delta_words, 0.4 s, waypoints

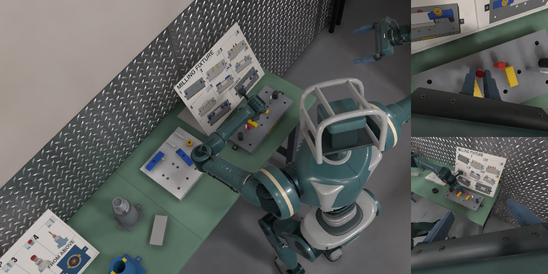R 407 1320 1080, -83 52 19, 10 -21 97, 110. L 4 1666 1029, -13 92 36, 95 0 33, 17. Base. Camera 1721, -10 87 48, 99 11 0

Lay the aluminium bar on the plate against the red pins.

R right 0 L up 2 open 9 B500500500
